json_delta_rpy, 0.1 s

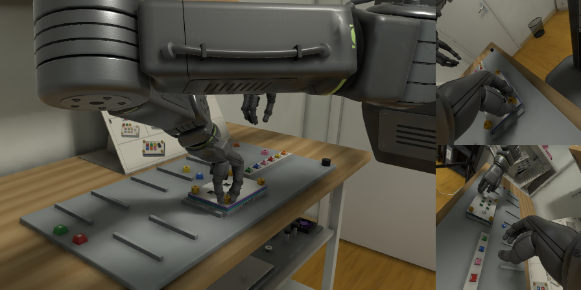R 442 -129 139, 0 0 -100, 35 94 0, 21, tips 12 22 105, 20 56 105, 5 56 105, -8 34 56, -18 33 50. L 355 117 49, 0 0 -100, 9 100 0, 7, tips 10 -28 105, 22 -46 106, 8 -49 106, -9 -35 52, -18 -34 46. Base. Camera -41 673 361, 58 -76 -30, -79 -61 3

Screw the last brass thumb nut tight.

{"left": {"grip": 0.01, "thumb": {"thumb_x": 2.0, "thumb_y": 2.8, "thumb_z": 1.2}, "index": {"index_x": 0.4, "index_y": -2.4, "index_z": 1.0}}}
